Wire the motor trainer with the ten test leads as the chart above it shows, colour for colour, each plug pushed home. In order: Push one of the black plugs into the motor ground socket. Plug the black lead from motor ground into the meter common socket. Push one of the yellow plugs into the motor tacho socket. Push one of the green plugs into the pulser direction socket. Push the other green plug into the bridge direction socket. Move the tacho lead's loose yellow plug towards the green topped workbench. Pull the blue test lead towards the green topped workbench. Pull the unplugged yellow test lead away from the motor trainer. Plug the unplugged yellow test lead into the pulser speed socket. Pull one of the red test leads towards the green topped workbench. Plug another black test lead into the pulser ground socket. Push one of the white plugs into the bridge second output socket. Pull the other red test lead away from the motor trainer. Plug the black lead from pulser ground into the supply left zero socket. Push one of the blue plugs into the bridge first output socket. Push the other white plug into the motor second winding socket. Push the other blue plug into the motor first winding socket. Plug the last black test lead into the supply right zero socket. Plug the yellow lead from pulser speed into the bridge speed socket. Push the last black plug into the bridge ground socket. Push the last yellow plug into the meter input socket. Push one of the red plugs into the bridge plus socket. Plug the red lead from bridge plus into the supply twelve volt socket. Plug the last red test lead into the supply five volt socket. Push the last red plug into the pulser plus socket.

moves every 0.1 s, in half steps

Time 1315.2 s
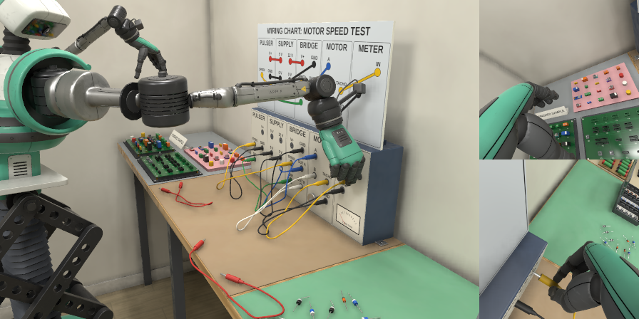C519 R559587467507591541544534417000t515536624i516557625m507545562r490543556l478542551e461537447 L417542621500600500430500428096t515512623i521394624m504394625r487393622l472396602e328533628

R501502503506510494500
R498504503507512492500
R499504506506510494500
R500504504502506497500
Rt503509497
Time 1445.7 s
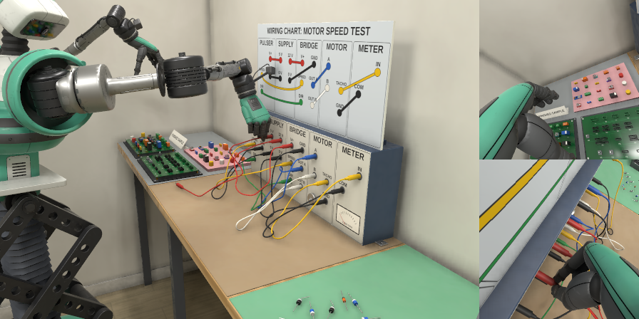C519 R516586563505591541544534417000t512540624i516556627m507545563r490542556l478542551e467530488 L417542620501600500430501428096t515512623i521394624m504394625r487393622l472396602e329533628

R502500501t504511495i503484493m500499505r500499504l500500503
R497500498t503496500i500501498m500499509r500498508l500499505
R495500497t502491501i499507499m500501508l501498504
R492494493t501490501i499508499m500500506r500500504l500499503
R488488488i499507500m500499503r500500502
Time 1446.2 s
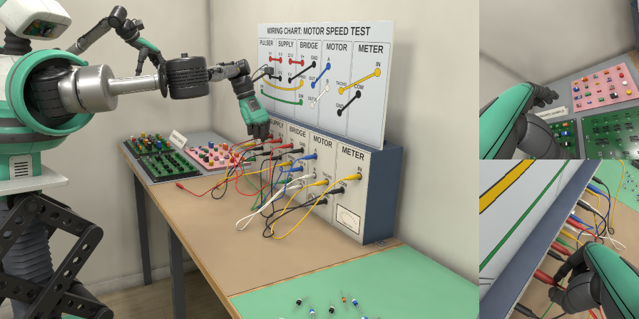C519 R516586562506591542545535418002t515535624i516559625m507545571r490540563l478540556e468530485 L418542621500600500430500428096t515512623i521394624m504394625r487393622l472396602e329533628

R486480485t500497500i500502500m500499502r500500502l500500502
R485474482500498500500
R475472480497494501500t500501500
R461476479496486500500r500500501l501500501
R451488485494474499500
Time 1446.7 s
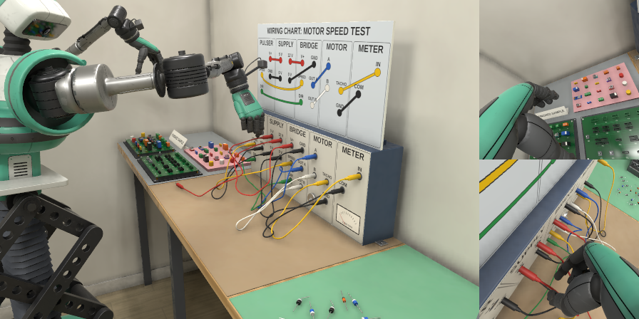C519 R509580557505591541549534420008t515530624i515563625m507544574r490540566l478540558e468529479 L418542621500600500430500428096t515512623i521394624m504394625r487393622l472396602e329533628

R448504490491462499500
R445522498489454498500l500499501e498500476
R443534501489448498500e499502478
R440540504489446496500e499504478
R438544503489444496500
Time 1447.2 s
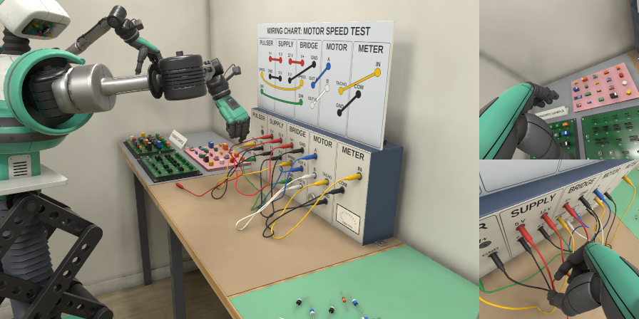C519 R495586556492594532578526443008t515531624i515563625m507544574r490540566l478539559e468529472 L417543621500600500430500428096t515512623i521394624m504394625r487393622l472396602e328534628

R439538505490444494500
R437540504491444492500
R435542503492444490500
R435542503492444490500
R435540503494446490500e499506490
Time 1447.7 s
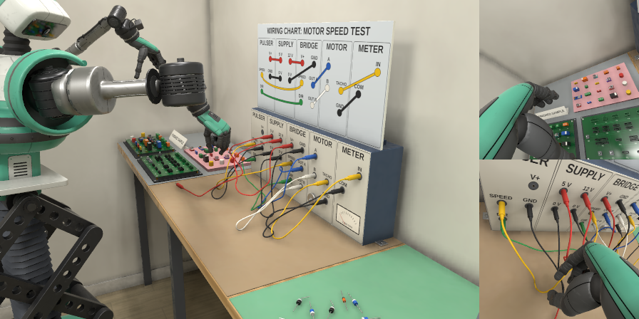C519 R478597557487598518598515486008t515531624i515563625m507544574r490540566l478539559e468532468 L417542621500600500430500428096t515512623i521394624m504394625r487393622l472396602e329533628

R435540503494446490500
R435540503497444489500
R435542503497444489500
R438538503500448488500
R442536503500450488500
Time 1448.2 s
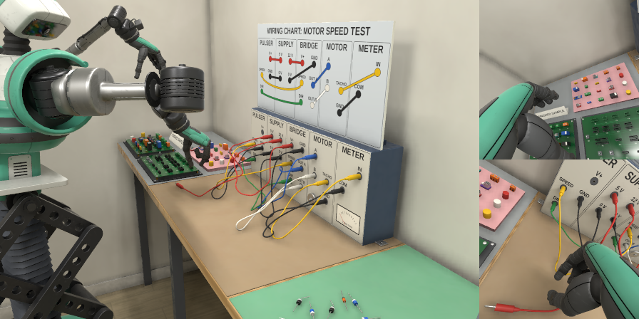C519 R462607558491599509594505533008t515531624i515563625m507544574r490540566l478539559e468535467 L417542621500600500430500428096t515512623i521394624m504394625r487393622l472396602e328533628

R448532502501456491500e499508497
R455532501501464494500e500506500
R469538500502478497500
R481546500
R493532500
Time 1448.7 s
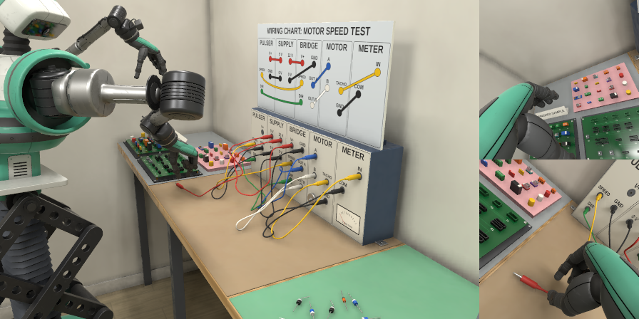C519 R453616558495600508583500556008t515531624i515563625m507544574r490540566l478539559e468539468 L417542621500600500430500428096t515512623i521394624m504394625r487393622l472396602e328533628

R497512501
hold
hold
R492508514502502501500
R485518529502504501500
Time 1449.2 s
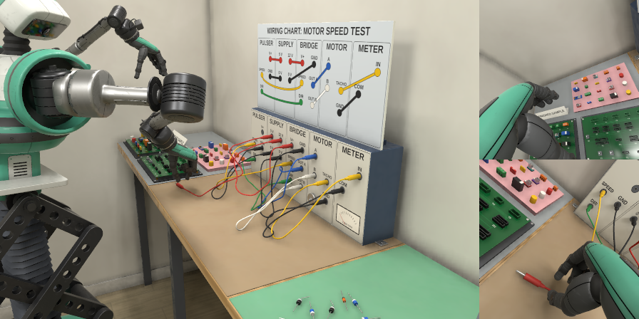C519 R452619559494600508583500556008t515531624i515563625m507544574r490540566l478539559e468540469 L417542620500600500430500428096t515512623i521394624m504394625r487393622l472396602e328533628

R486530527502504501500
R491534515
R494532506501502498500e500514519
R497522501e501504514
R500512500
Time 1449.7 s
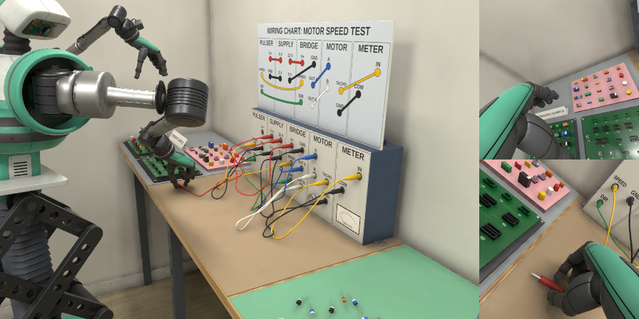C519 R450627563495599509584500554008t515531624i515563625m507544574r490540566l478539559e468544477 L417542621500600500430500428096t515512623i521394624m504394625r487393622l472396602e328533628

hold
hold
hold
Rt501505500i500495500
hold
Rt501506500
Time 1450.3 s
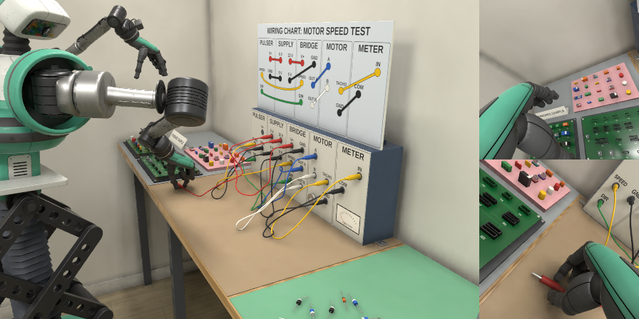C519 R450627563495599509584500554006t514531625i516560626m507544574r490540566l478539559e468543477 L417542620500600500430500428096t515512623i521394624m504394625r487393622l472396602e328533628

Rt501507499i501495500
Rt501508499i501495500
Rt500505499i500496500
Rt501507498i501496498r500500499
Rt501510497i501492497m500500497r500500497l501500498
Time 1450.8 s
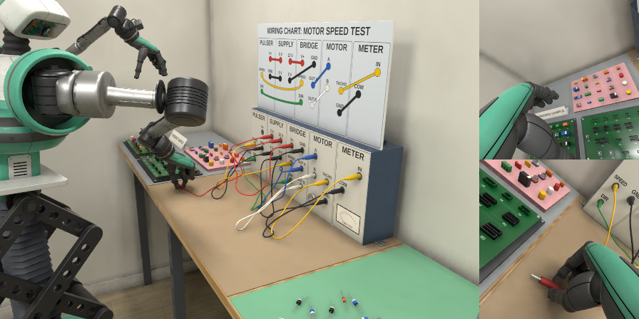C519 R450627563495599509584499554001t515534625i516557626m507544574r490540566l478539559e468543477 L417542621500600500430500428096t515512623i521394624m504394625r487393622l472396602e328533628

hold
Rt501511497m500500497r500500497l501501497
Rm500500497r500500497
Rm500500497l500500498
Ri501492497m500500497r500500497l500500498
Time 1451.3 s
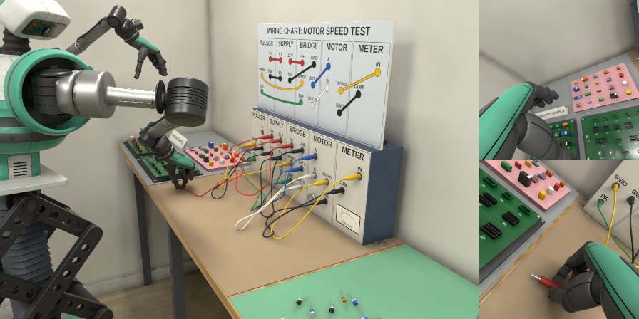C519 R450627563495599509584499554001t515535625i516556626m507544569r490540562l479540556e468543477 L417542621500600500430500428096t515512623i521394624m504394625r487393622l472396602e328533628

hold
Rm500500497r500501497l500501498
hold
hold
R501502498t502513496i502490496m500500497r500501498l500501498
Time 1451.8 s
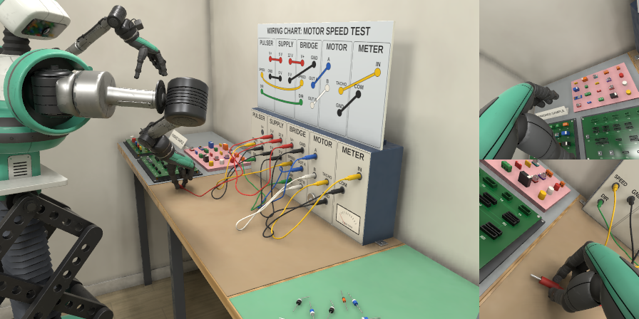C519 R450627563495599509584499554001t515535625i516556625m507544566r490541558l478541553e468543477 L417542621500600500430500428096t515512623i521394624m504394625r487393622l472396602e328533628

R501500498
Rm500501498
R501498498r500501499
R500494500
R500490500
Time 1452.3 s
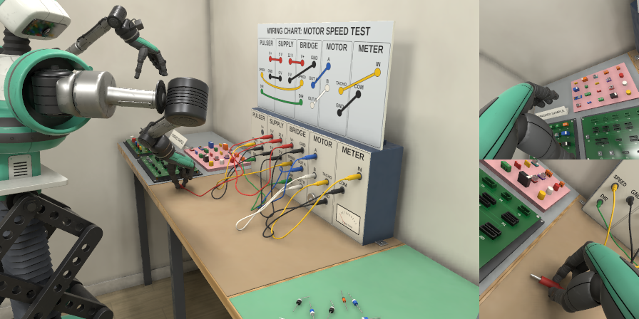C519 R450626563495599509584499554000t515535625i516556625m507545563r490542556l478542551e468543477 L417542621500600500430500428096t515512623i521394624m504394625r487393622l472396602e328533628

R500486500
R500482500500502500500
R506470501502514501500
R512460503503526502500
R517454503503534502500
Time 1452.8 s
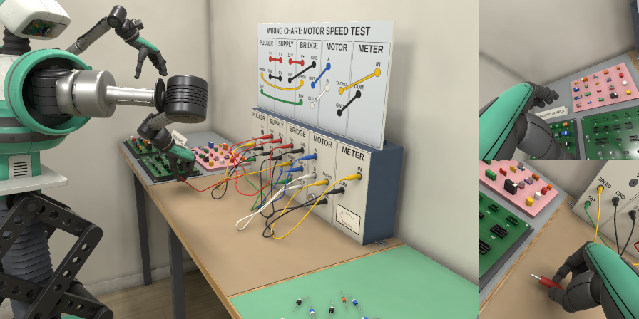C519 R451620563495599511589499546000t515535625i516557625m507545563r490542556l478542551e468542476 L417542621500600500430500428096t515512623i521394624m504394625r487393622l472396602e328533628

R517452503503538502500
R521452503506538501500e501484510
R526452504506538501500e500482512
R532452505507538500500e500484512
R532452505507538500500e500488512
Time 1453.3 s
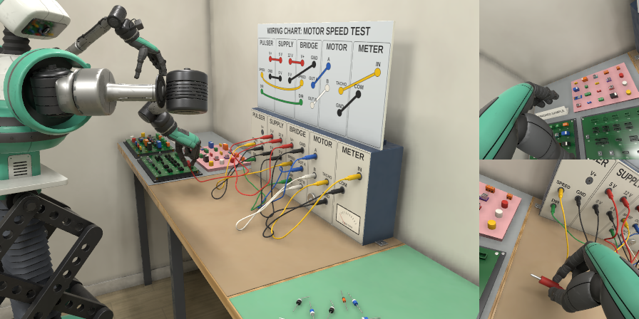C519 R458607565499598518599499511000t515535625i516557625m507545563r490542556l478542551e468538479 L417542621500600500430500428096t515512623i521394624m504394625r487393622l472396602e328533628

R532452505507538500500e501488510
R532452505509538501500e499486513
R534454506509538501500
R536456505506538501500
R539458505506538501500
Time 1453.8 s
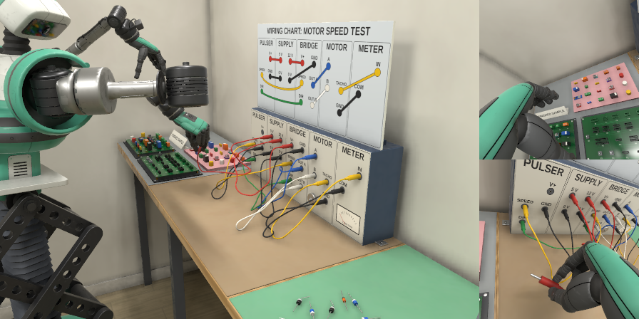C519 R467595566505597524597501477000t515535625i516557625m507545563r490542556l478542551e468535482 L417542621500600500430500428096t515512623i521394624m504394625r487393622l472396602e328533628

R543464507507538500500
R545468506507538500500
R547470507507538500500
R547468507509538501500
R548472505509538501500e498488515
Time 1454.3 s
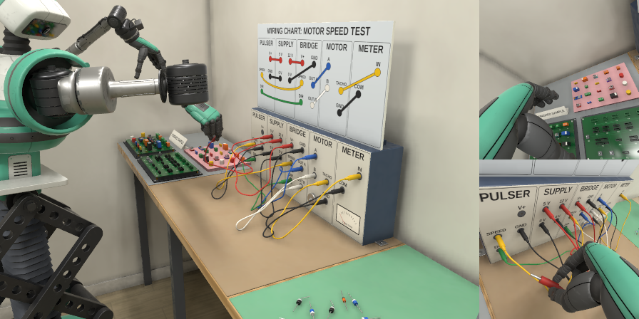C519 R478588568513595528586503449000t515535625i516557625m507545563r490542556l478542551e468534486 L417542621500600500430500428096t515512623i521394624m504394625r487393622l472396602e328533628

R552478503512536496500
R555488502514534492500
R557502499517530487500
R558514497519526483500
R551518496518522481500
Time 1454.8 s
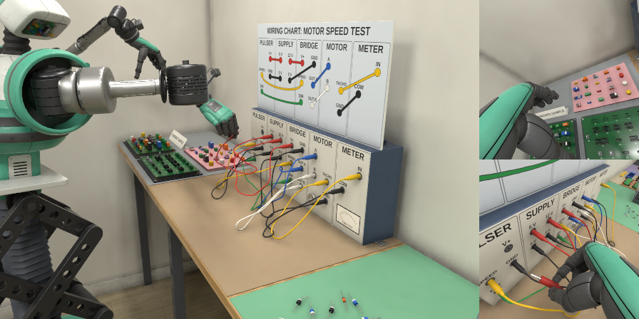C519 R494586568531588535567506426000t515535625i516557625m507545563r490542556l478542551e468535487 L417542621500600500430500428096t515512623i521394624m504394625r487393622l472396602e328533628

R543514495516518484500
R524508498510512492500
hold
R500498500501500498500
hold
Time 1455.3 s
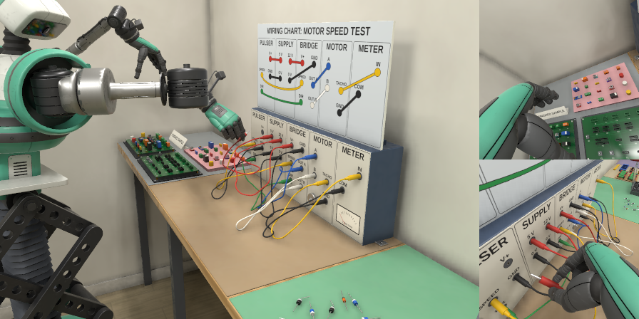C519 R499588568538584538562507422000t515535625i516557625m507545563r490542556l478542551e468537487 L417542621500600500430500428096t515512623i521394624m504394625r487393622l472396602e328533628

hold
R506498506500506512500
R513498513502512524500
R516496516502516532500
R517496515504516533500
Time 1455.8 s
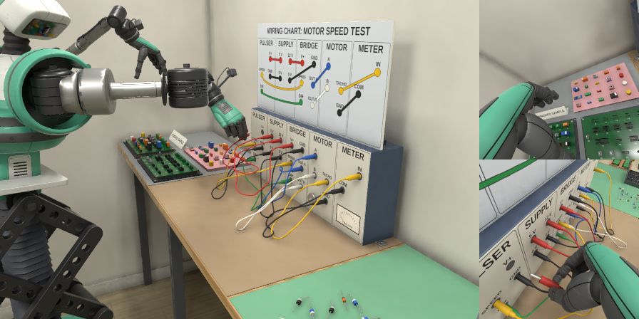C519 R501587570527589536554517417000t515535625i516557625m507545563r490542556l478542551e468537490 L417542621500600500430500428096t515512623i521394624m504394625r487393622l472396602e328533628

R515496514504516533500
R515498514507516532500e495496525
R515498514508516530500
R516496512509514528500
R520498514505508519500
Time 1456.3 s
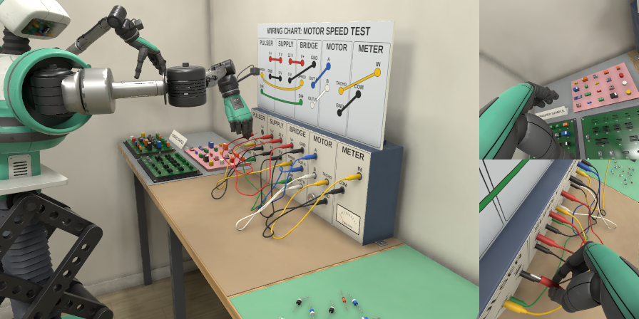C519 R504587573508591540535535413000t515535625i516557625m507545563r490542556l478542551e466537497 L417542621500600500430500428096t515512623i521394624m504394625r487393622l472396602e328533628

R523498516503504507500
R520498517
R517498510
hold
R504498500
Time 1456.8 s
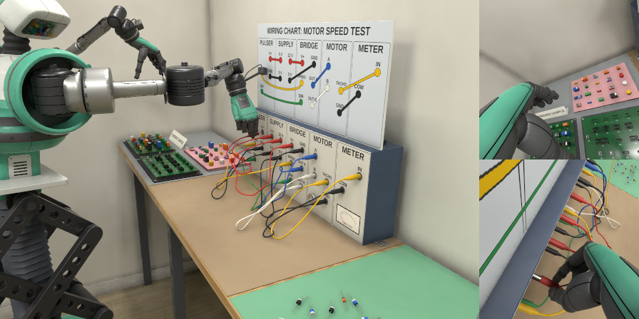C519 R509587576507591540534536413000t515535625i516557625m507545563r490542556l478542551e465537502 L417542621500600500430500428096t515512623i521394624m504394625r487393622l472396602e328533628

hold
hold
R502498501
R503498502
R503500502500498496500
R501502503503498490500
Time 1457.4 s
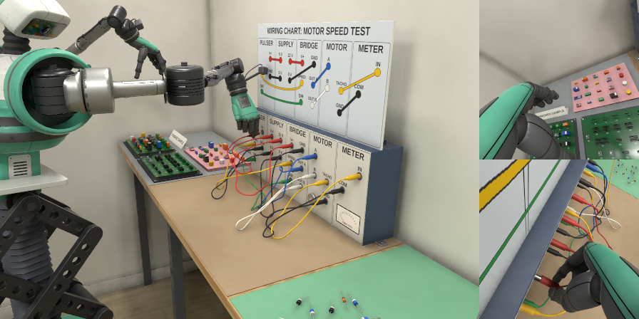C519 R509587577508591540535535413000t515536625i516557625m507545563r490542556l478542551e465537502 L417542621500600500430500428096t515512623i521394624m504394625r487393622l472396602e328533628

R499504502505498487500
R499504502505498487500
hold
hold
hold
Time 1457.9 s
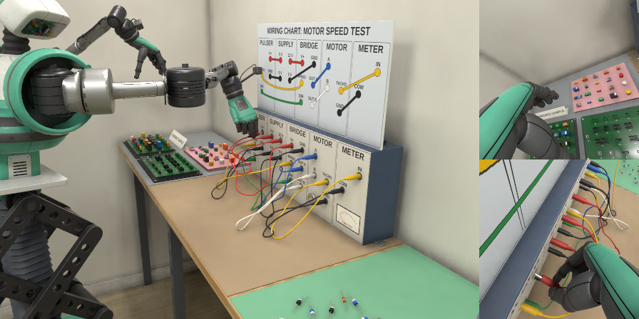C519 R509587577515589543539535415000t515536624i516557625m507545563r490542556l478542551e465537499 L417542620500600500430500428096t515512623i521394624m504394625r487393622l472396602e328533628

Rt502509498i501491498
R503500502t503507498i501493498
R503502502t502505499i501494498m500499501r500500501l501499501
R505502503t502504499i501494498m500499503r500499502l501499502
R507502504i501495499m500499504r500499503l501499503
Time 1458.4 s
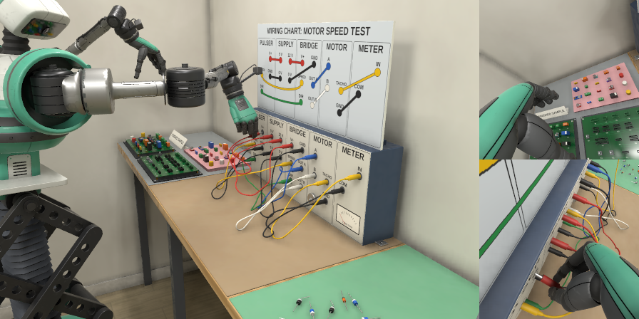C519 R509588577515589543539535415000t515536625i516558626m507544564r490542557l479541552e465537499 L417542620500600500430500428096t515512623i521394624m504394625r487393622l472396602e328533628

R509502505t502503499m499500504r500499503
Rm499500503r500500503l500499502
Rt501503499i500495498m500500503l500499502
Rr500500502
Ri500496499m500500502l500500502
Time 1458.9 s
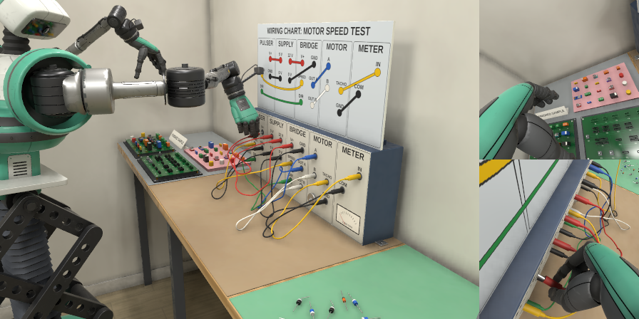C519 R510588578515589543539535415001t515535625i516558626m506544569r490541561l479540555e465538500 L417542621500600500430500428096t515512623i521394624m504394625r487393622l472396602e328533628

Rt501505499i501493498r500499502
R502498501499502502500t502514496i502485495r499500500
R502494501497502505500t504523491i505476489m500500498r499500498l500500498
R503490499495504509500t505529488i506471486m500500497l501501498
R503490499497504510500m500500497r500500497l501501498
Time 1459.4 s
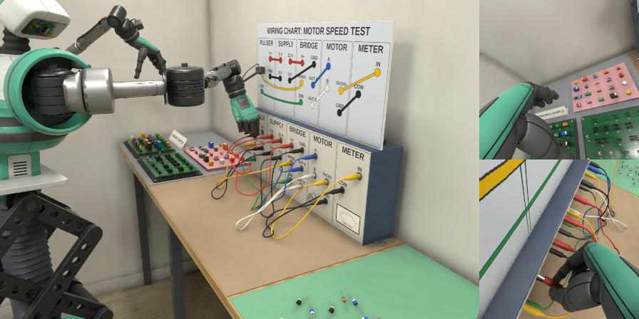C519 R510587577512590541537534414000t514537624i516557626m506544569r490541561l478540555e465537502 L417542621500600500430500428096t515512623i521394624m504394625r487393622l472396602e328533628

R504492500498504508500i506471486m500500497r500501497l501501498
R506494501497502505500m500500497l500500498
R510494503m500500497r500501497l500500498
R511496504
R511498504i506471485m500501497r500501498l500501498
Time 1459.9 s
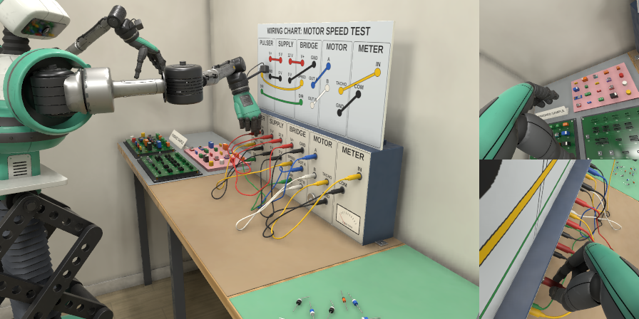C519 R512586578509591539534534412000t514537624i516557626m506544565r490542557l478541553e463536505 L417542620500600500430500428096t515512623i521394624m504394625r487393622l472396602e328533628

R509500505
R505500503
R502502504
R502504504
hold
hold
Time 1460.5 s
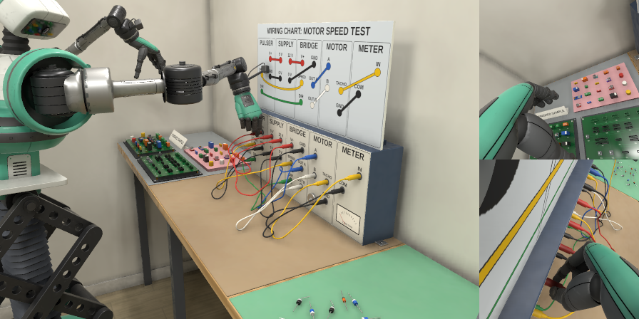C519 R512586578509591539534534412000t514537624i516557626m506545563r490543556l478542551e463537506 L417542620500600500430500428096t515512623i521394624m504394625r487393622l472396602e328533628

Rt503514495i503485494
R499502502500498500500t499500500i500499500
R494502499501494498500t500499500i500501500
R489502496501490498500t500498500i500501500
R482502491501486498500t500498500i500501500e511496469
R481500489501486498500t500498500i500502500e511494467
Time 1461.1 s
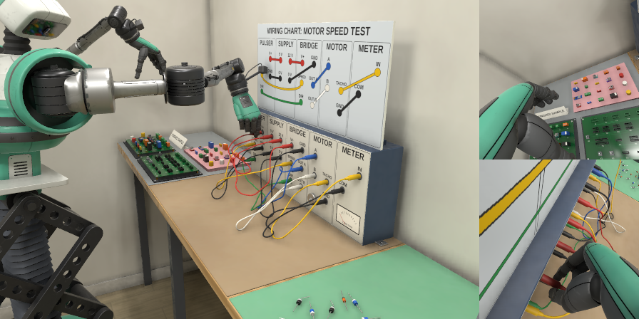C519 R511587578508591540538534414003t514535625i516560626m506545563r490543556l478542551e465537502 L418542621500600500430500428096t515512623i521394624m504394625r487393622l472396602e328533628

R483498490501488498500t500498500i499502499
R488498493501492498500m500500501r500500501l500500501
Rt501499500m500499505r500499502l501498503
Rt501500500i500499500m500499504r500498506l501497504
Ri500499500m500499507r500499504l501498505
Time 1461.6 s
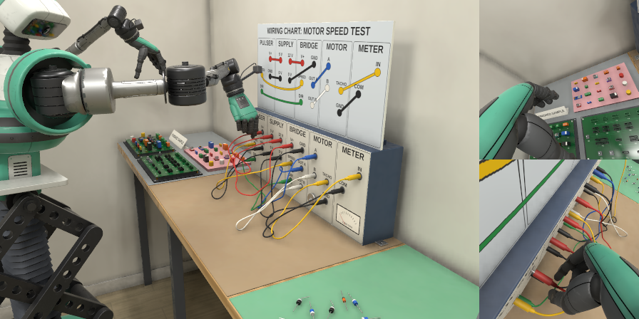C519 R508586576507591541545534418005t514532625i515562625m506544566r490541559l478540554e466536497 L417542621500600500430500428096t515512623i521394624m504394625r487393622l472396602e328533628

Rl500499504
R498500499t501504500i501497500m500500507r500499505l500500504
Rt501506500i501495500r500499505
hold
R500500500t500506500i500495500
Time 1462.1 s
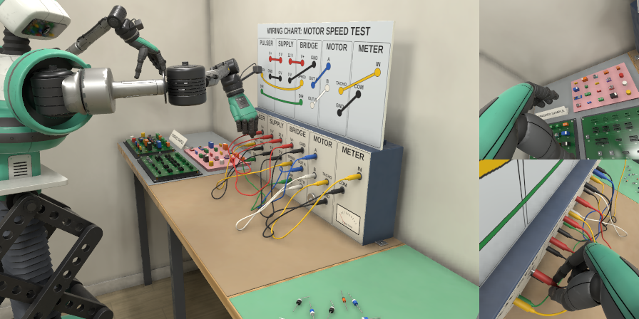C519 R508586576507591541545534418000t515536625i516558626m507544574r490540565l478539559e466536497 L417542621500600500430500428096t515512623i521394624m504394625r487393622l472396602e328533628

Rt500501500i500495500
Rt501507498i501494498
Rt502520493i503481493m500500497r500500497l501500498
Rt503530487i505472486
Rt504531486i506471485m500500497r500500497l501501497
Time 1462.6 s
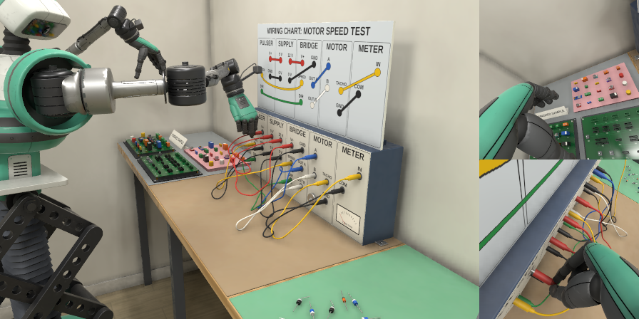C519 R508586576507591541545534418000t515540625i516555626m507544572r490540564l479539558e466536497 L417542621500600500430500428096t515512623i521394624m504394625r487393622l472396602e328533628

Rm500500497r500500497
R503500502m500500497r500500497l501500498
R505498503m500500497r500500497l500500498
R509498505m500500497r500500497l500500498
R514496508
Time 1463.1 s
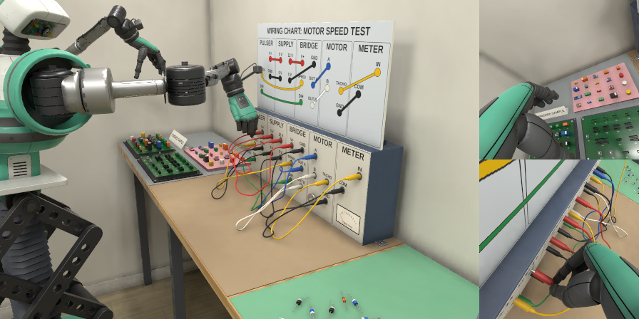C519 R508586576506591541545534418000t515540625i516555626m507544568r490540560l479540555e466536498 L417542620500600500430500428096t515512623i521394624m504394625r487393622l472396602e328533628

R517498510t504530486m500500497r500501497l500501498
R519496511
R518498513m500500497l500501498
R516498512
R516498512m500501498r499501499l500501499
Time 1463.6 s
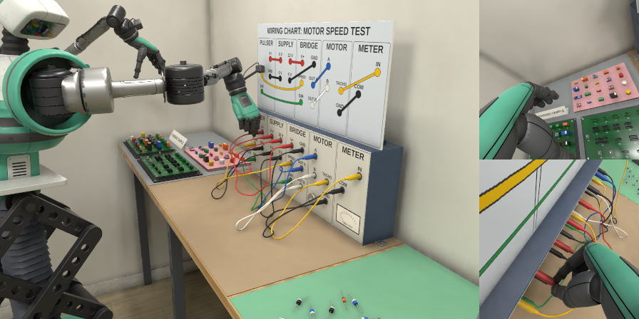C519 R509586577506591541545534417000t512541624i516556626m507544564r490541557l478541552e465536501 L417542620500600500430501428096t515512623i521394624m504394625r487393622l472396602e328533628

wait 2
Rr500502499
hold
Rt507527487i506469485
R509500505t505516493i504479491m500500502r500499502l501499501
R501502498t504495499i501500498m500499503r500499504l501498505
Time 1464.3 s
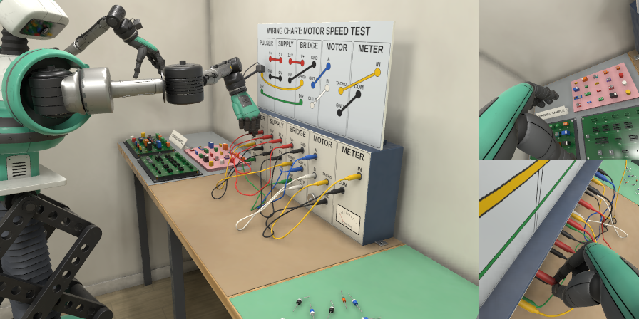C519 R509586577506591541545534417000t512542624i516558626m507545563r490543556l478542551e465536501 L417542620501600500430501428096t515512623i521394624m504394625r487393622l472396602e328533628

R498502496503498499500t503479500i499515499m500499509r500497507l500499505
R494500494t502477500i499518499m500499506r500498508l500499504
R491494492i499518500r500499505
R489488487t500492500i500507500m499500502r500500502l500500502
R486480485t500499500i500501500m499500504r500500501l500500502
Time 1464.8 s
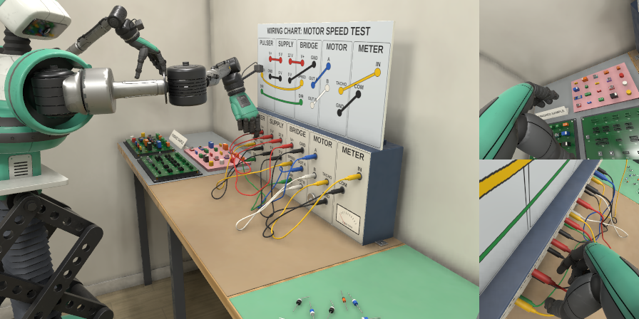C519 R508585576506591542545535418025t515519624i515575625m507544571r490540565l478540557e466536497 L418542621500600500430500428096t515512623i521394624m504394625r487393622l472396602e328533628

R485474482r500500501
R473468479499502502500m500500502
R456464481499504502500i500499500
R438470491497504501500l501499501e502484489
R430480505496504502500e498486503
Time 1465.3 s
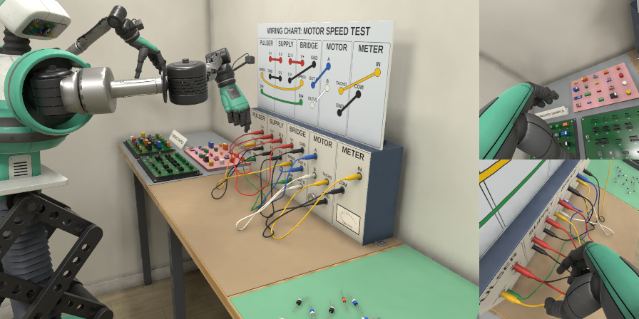C519 R499578571507591541544535417025t515519624i515575625m506544574r490540566l478540559e467533492 L418542621500600500430500428096t515512623i521394624m504394625r487393622l472396602e328533628

R432490516498504503500
R444494520498504503500
R467498513
hold
hold
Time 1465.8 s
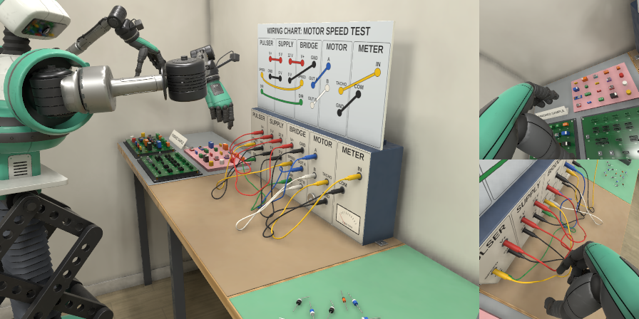C519 R488576575506592540541534415025t515519624i515575625m506544574r490540566l479539559e466533495 L417542621500600500430500428096t515512623i521394624m504394625r487393622l472396602e328533628

hold
R500500500e499488497
Re498468496
Re496456500
Re493450500
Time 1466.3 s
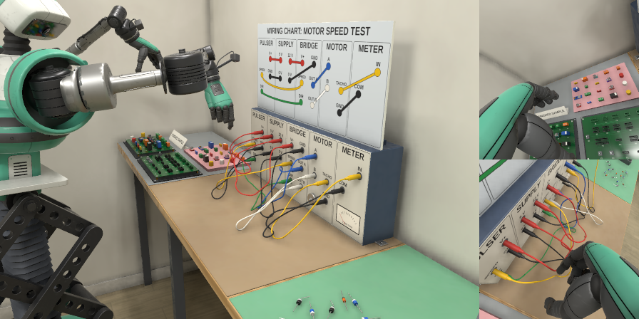C519 R488576575506592540541534415025t515519624i515575625m506544574r490540566l479539559e466527495 L417542621500600500430500428096t515512623i521394624m504394625r487393622l472396602e328533628

Re491450499
R499500497e487450502 Le500502500
Re485448505
R494498494t500494500i500506500e487456502
R481490489t500490500i500509500e492468490
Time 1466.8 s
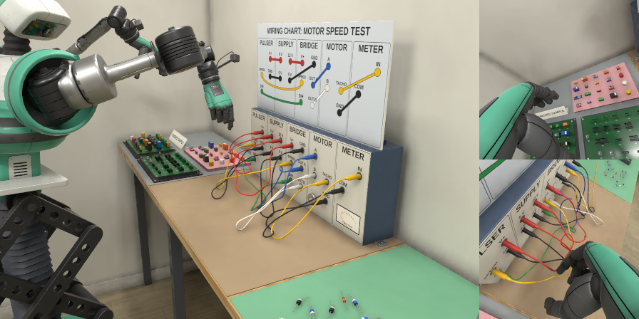C519 R487576574506592540541534415026t515518624i515576625m506544574r490540566l479539559e463515495 L417542621500600500430500428096t515512623i521394624m504394625r487393622l472396602e329533628

R466484480e495474481
R452484471e498482476
R446478470e499482471
R442478468i500501500
R442478468
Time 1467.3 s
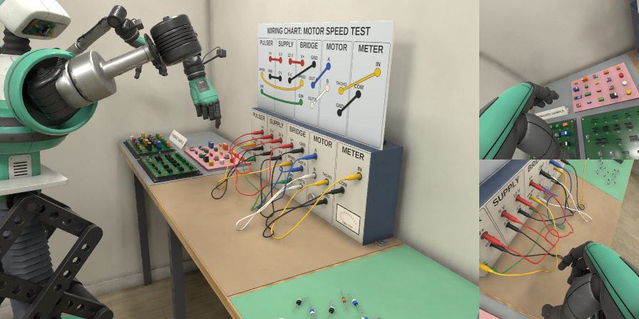C519 R476572568506591540541535416039t515509624i515584625m506544574r490540566l479539559e462510488 L417542621500600500430500428096t515512623i521394624m504394625r487393622l472396602e329533628

R446482470e485462479
R453482474e458416489
R460484476497500501500e444404497
R472486481e450426498
R486494489e475466499
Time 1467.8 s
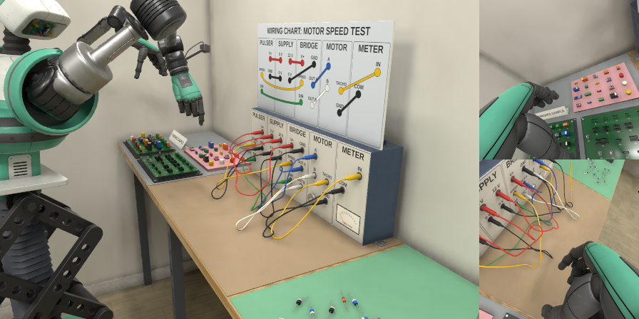C519 R465568562506591540541534416040t515509624i515584625m506544574r490540566l479539559e453493485 L417542621500600500430500428096t515512623i521394624m504394625r487393622l472396602e329534628

R497498498500502500500
hold
hold
R500498500
hold
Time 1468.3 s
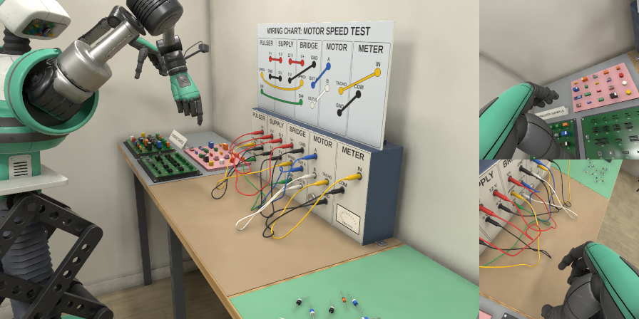C519 R464568562506592540541534415040t515509624i515584625m506544574r490540566l479539559e452492485 L418542621500600500430500428096t515512623i521394624m504394625r487393622l472396602e329533628

hold
hold
hold
hold
hold
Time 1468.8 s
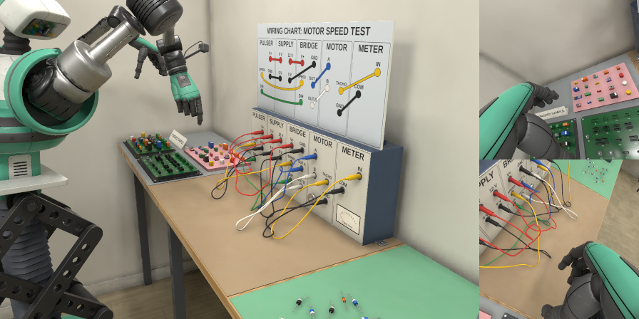C519 R464568562506592540541534415040t515509624i515584625m506544574r490540566l479539559e452492485 L417542621500600500430500428096t515512623i521394624m504394625r487393622l472396602e329533628

hold
hold
hold
hold
hold
